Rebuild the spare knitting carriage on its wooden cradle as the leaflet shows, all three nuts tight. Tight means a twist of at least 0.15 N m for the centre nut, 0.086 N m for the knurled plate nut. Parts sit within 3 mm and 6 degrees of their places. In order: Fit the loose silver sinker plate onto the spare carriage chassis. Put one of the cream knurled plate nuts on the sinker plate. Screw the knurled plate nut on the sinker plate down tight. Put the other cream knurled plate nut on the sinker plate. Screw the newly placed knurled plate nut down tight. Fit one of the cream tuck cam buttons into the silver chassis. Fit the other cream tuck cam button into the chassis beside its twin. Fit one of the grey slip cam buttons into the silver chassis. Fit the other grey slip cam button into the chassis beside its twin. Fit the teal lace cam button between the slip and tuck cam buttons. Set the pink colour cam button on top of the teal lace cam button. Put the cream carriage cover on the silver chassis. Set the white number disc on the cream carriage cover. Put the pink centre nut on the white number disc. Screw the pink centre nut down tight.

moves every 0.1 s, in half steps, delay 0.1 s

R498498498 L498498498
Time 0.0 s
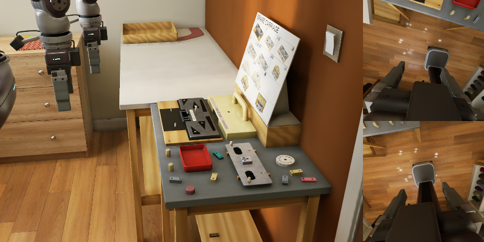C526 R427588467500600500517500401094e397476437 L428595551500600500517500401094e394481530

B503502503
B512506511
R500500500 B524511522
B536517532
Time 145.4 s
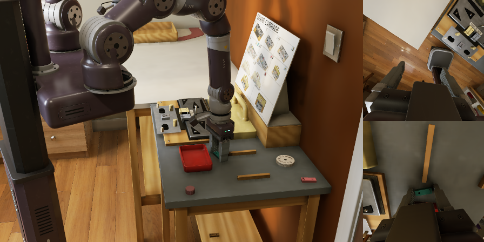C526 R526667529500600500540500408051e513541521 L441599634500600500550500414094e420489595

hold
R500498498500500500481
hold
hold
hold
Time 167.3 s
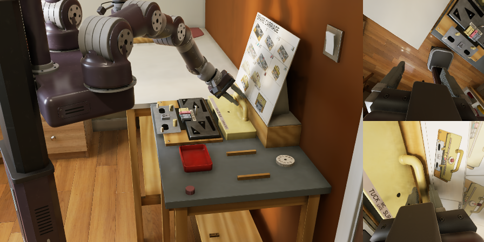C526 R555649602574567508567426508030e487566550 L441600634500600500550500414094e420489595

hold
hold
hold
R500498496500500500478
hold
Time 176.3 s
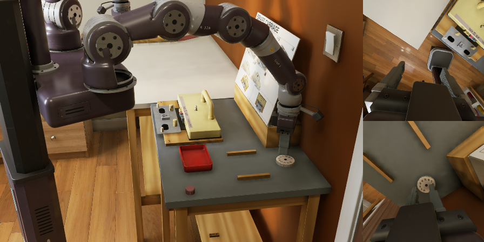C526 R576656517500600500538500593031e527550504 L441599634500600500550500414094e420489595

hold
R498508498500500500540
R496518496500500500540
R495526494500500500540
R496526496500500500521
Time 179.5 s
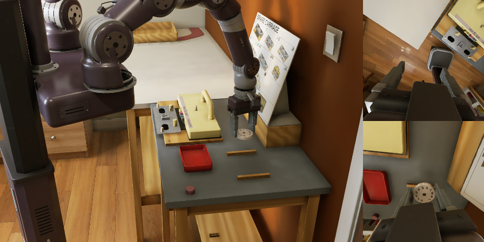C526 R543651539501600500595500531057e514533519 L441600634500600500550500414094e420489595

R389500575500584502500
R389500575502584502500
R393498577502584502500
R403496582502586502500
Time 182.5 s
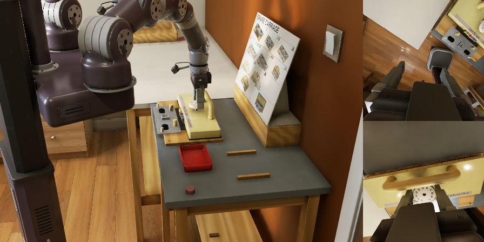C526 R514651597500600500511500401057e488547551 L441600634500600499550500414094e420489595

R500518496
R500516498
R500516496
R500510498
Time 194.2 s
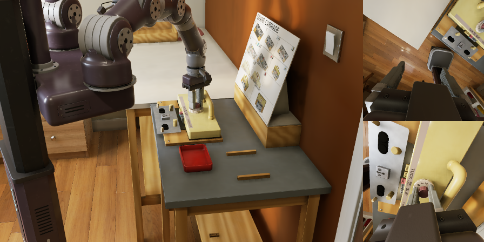C526 R511653597500600500587500549026e487548551 L441600635500600499550500414094e420489594

R499496494500618500500
R499496494500620500500
R497496494500620502500
R497496494500620502500
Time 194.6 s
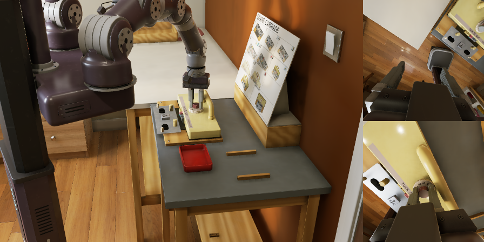C526 R511653597500600500594500466026e487548551 L441600634500600499550500414094e420489594

R497496494500620500500
R497496494500620500500
R495496494500618502500
R496496496502620502500
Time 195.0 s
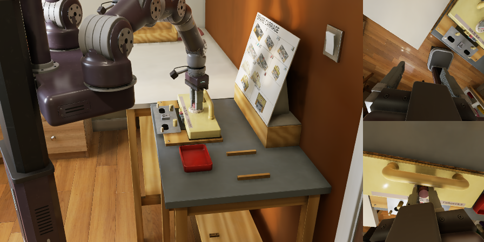C526 R511653597500600500535500406026e487548551 L441600634500600499550500414094e420489594

R496496496502620500500
R496496496500620500500
R496496496500618502500
R496496498502618502500
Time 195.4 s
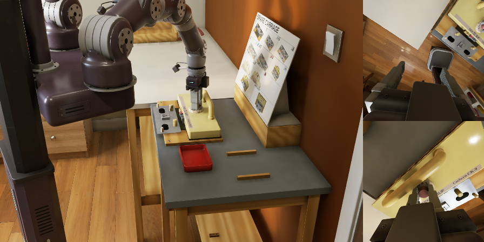C526 R511653597500600499451500413026e487548551 L441600634500600500550500414094e420489594

R496496498502618502500
R498496498502616500500
R498496498502596500500
R498496498502570500500
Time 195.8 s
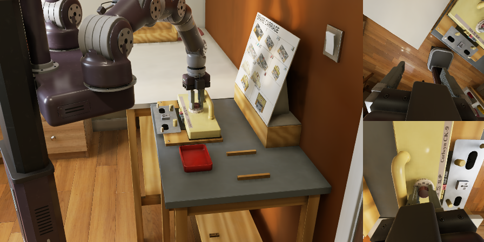C526 R511653596500600500403500478026e487548551 L441600634500600500550500414094e420489594

R498496498500538500500
R498496500500514500500
hold
hold
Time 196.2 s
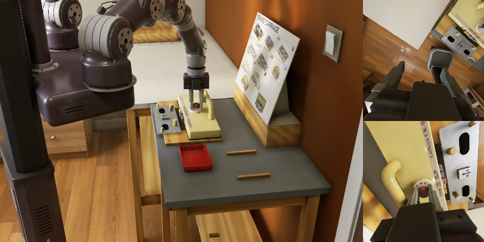C526 R511653596500600499400500502026e487548551 L441600634500600500550500414094e420489594

R498496500502498500510
R498496500502498500505
R500496498500500500500
hold
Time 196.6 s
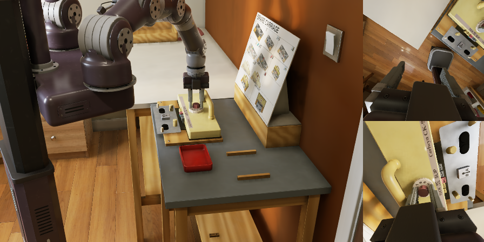C526 R511653597500600500400500501031e487548551 L441600634500600499550500414094e420489595

R500500496500498500500
R500500496500484500500
R498498498500466500500
R496496502500432500500
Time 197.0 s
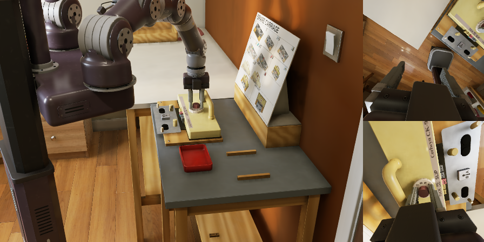C526 R511653597500600500400500494031e487548551 L441600634500600500550500414094e420489594

R494498505500400500500
R496498500500384500500
R499498494500382500500
R501498492500380500500
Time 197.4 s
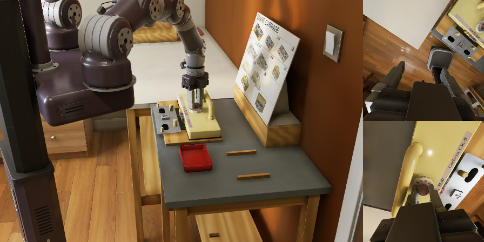C526 R510653598500600500428500430031e486549552 L441600634500600499550500414094e420489594

R503498494500380500500
R504498496500382500500
R502498496500382500500
R498498496500380500500
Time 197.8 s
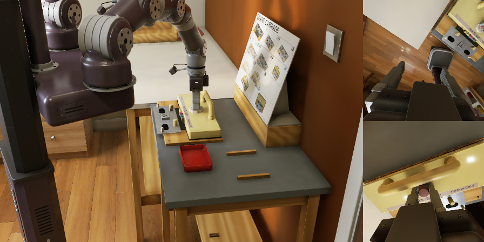C526 R511653597500600500506500400031e487548551 L441600634500600500550500414094e420489594

R496496496500380500500e500492504 Le500502502
R495496492500382500500
R497498490500380500500
R501498494500380498500
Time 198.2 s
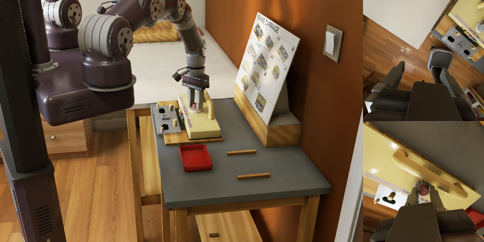C526 R510653596500600500580500440031e487547552 L441600634500600500550500414094e420489594

R502498500500380498500
R499498508500380500500
R497498510500382500500
R496498504500382500500
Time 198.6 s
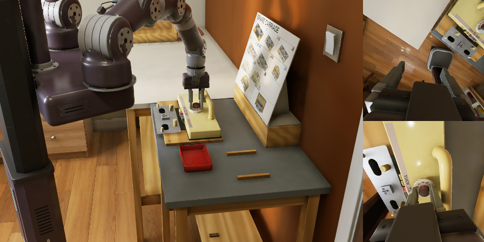C526 R511653597500600500597500522031e487547552 L441600634500600500550500414094e420489594

R496498496500380498500
R501498494500380498500
R505498491500380500500
R503498494500382500500
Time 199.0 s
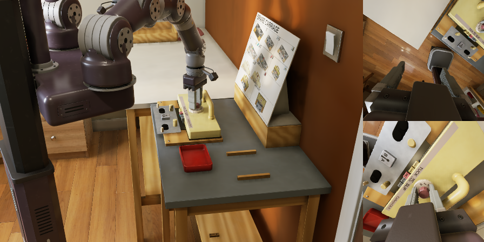C526 R511653597500600500546500589031e486547552 L441600634500600500550500414094e420489594

R502498496500380500500
R500498498500380500500
R500498498500384500500
R498498498502406500500
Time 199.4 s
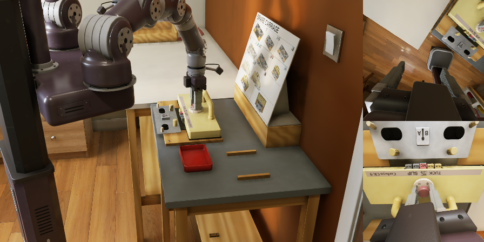C526 R511653597500600499462500593031e487548552 L441600634500600499550500414094e420489594

R498498496502432500500
R500498496500462500500
hold
R500498498
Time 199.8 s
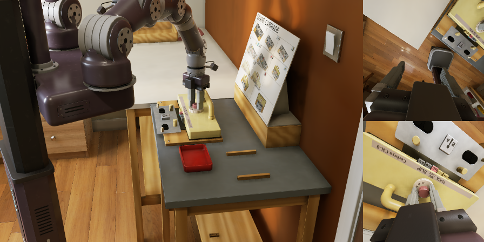C526 R511653597500600500427500569031e487547552 L441600634500600500550500414094e420489594

hold
R500498498502500500491
hold
hold
hold
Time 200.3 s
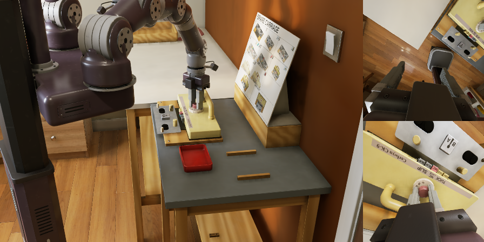C526 R511653597500600500427500569026e487547551 L441600634500600499550500414094e420489594

R498496498500502500500
R498496498500514500494
R500496498500534500500
R500496496500568500500
R500498496500600500500
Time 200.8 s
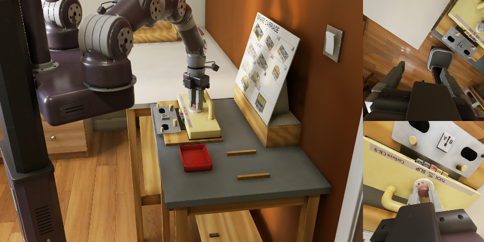C526 R511653597500600500436500577026e487547552 L441600634500600500550500414094e420489594

R500498496500616500500
R500498496500618500500
R500498496500618500500
R500498496500620500500
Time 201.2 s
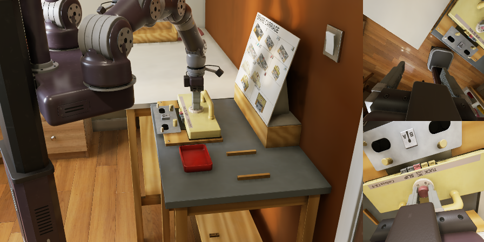C526 R511653597500600500508500600026e487547551 L441600634500600499550500414094e420489594

R500498496500620502500
R500498496500620502500
R498498496500620500500
R498498496500620500500
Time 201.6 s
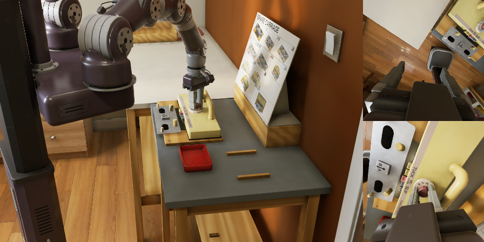C526 R511653597500600500581500559026e487548551 L441600634500600499550500414094e420489594

R498498496500618500500
R498498496500620500500
R498498496500620502500
R498498496500620502500
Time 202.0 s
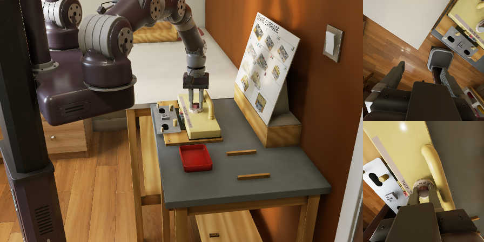C526 R511653597500600500597500476026e487548552 L441600634500600499550500414094e420489594

R498498496500618500500
R498498496500620500500
R498498496502620500500
R498498496502620500500
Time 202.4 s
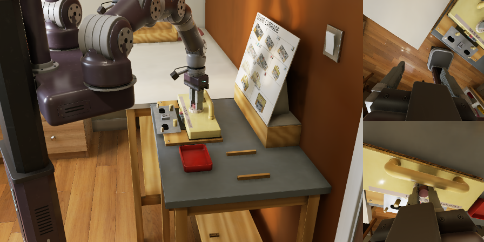C526 R511653597500600499545499411026e487548551 L441600634500600500550500414094e420489594

R498498496502618502500
R498498496502618502500
R498498496502620500500
R498498496500620500500
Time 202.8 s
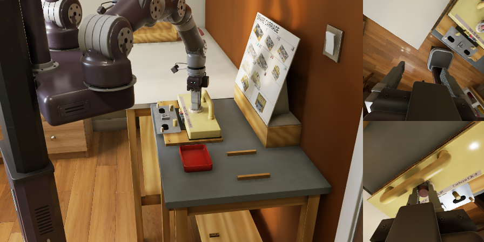C526 R511653597500600500461500408026e487548551 L441600634500600499550500414094e420489594

R498498496500618500500
R498498496502616500500
R498498498502596500500
R498498498500570500500
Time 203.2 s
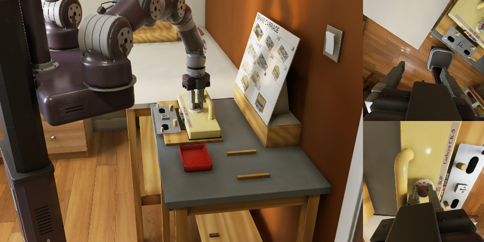C526 R511653597500600500405500469026e487548551 L441600634500600499550500414094e420489594

R498498498500538500500
hold
hold
hold
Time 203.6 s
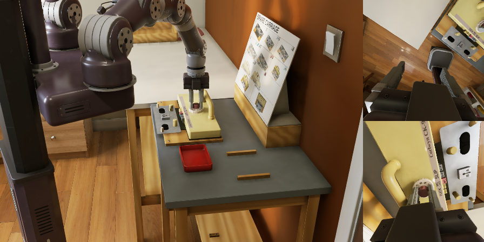C526 R511653597500600500400500501026e487548551 L441600634500600500550500414094e420489594

R498496496500500500510
R498496496500500500506
hold
R500498498
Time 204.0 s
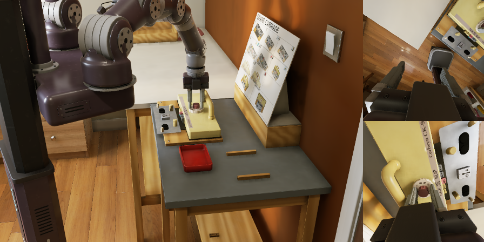C526 R511653597500600499400500502032e487548551 L441600634500600499550500414094e420489594

R500500498502492500500
R500500498502478500500
R498498500500450500500
R496498502500414500500
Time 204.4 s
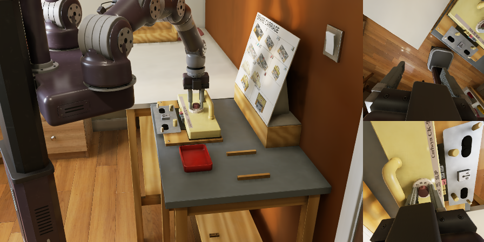C526 R511653597500600500400500490032e487548551 L441600634500600499550500414094e420489594

R496498502500390500500
R498498498500382500500
R499496494500380500500
R503496494500380500500
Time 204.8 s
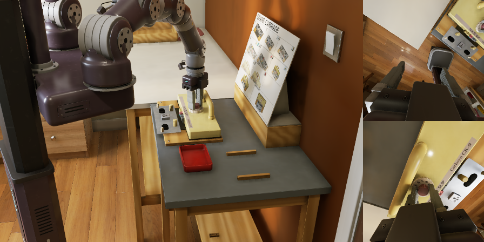C526 R510653597500600500436500423032e486548552 L441600634500600499550500414094e420489594

R503498494500382500500
R502500496500382500500
R500498496500380500500
R498498496500380498500
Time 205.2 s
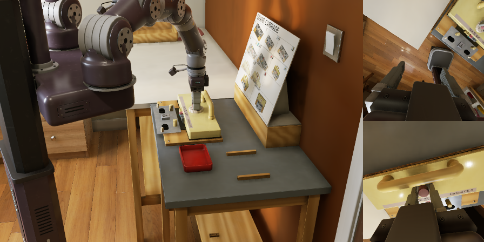C526 R511653597500600500517500401032e487548551 L441600634500600500550500414094e420489594

R497498494500380498500
R497498490500380500500
R499498492500382500500
R502498498500382500500
